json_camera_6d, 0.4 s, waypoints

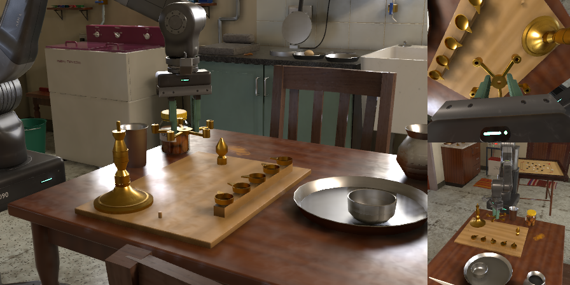R -62 -32 1195, 2 96 27, -98 8 -20, 36. Base. Camera 1181, -2 -96 -27
{"arm": {"position": [-0.062, -0.032, 1.195], "rotation": [0.218, 0.256, -0.942, -0.976, 0.079, -0.205], "gripper": 0.036}, "base": [0.000, 0.000, 0.000]}

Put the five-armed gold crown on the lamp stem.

{"arm": {"position": [-0.158, -0.085, 1.089], "rotation": [0.096, 0.259, -0.961, -0.995, 0.043, -0.087], "gripper": 0.000}, "base": [0.000, 0.000, 0.000]}
